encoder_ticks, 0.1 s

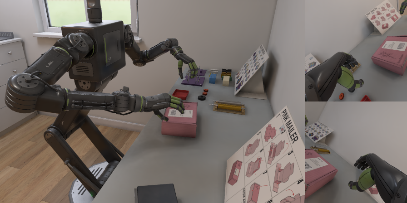R joints 41 79 -72 129 148 20 -72, 441 -191 166, 50 39 -77, 70 34 62, 52, tips 15 13 124, 21 80 126, 4 80 125, -12 81 122, -28 83 109. L joints -3 49 11 129 64 -67 6, 412 263 169, 17 -24 -96, -89 37 -25, 52, tips 15 -13 124, 21 -80 125, 4 -80 125, -13 -81 121, -27 -83 110. Torso joints 421. Base. Camera 617 -973 590, -29 86 -42, 95 31 -1
2519,2949,1230,3521,3732,2277,1226,52,15,13,124,21,80,126,4,80,125,-12,81,122,-28,83,109,2018,2611,2167,3516,2780,1288,2117,52,15,-13,124,21,-80,125,4,-80,125,-13,-81,121,-27,-83,110,421,0,0,2048

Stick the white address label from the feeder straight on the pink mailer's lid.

2517,2952,1233,3519,3726,2271,1234,52,14,13,124,21,80,125,4,80,125,-12,81,122,-28,82,109,2012,2611,2177,3511,2788,1289,2112,51,15,-14,124,21,-80,125,4,-80,126,-13,-81,121,-27,-83,109,420,0,0,2048
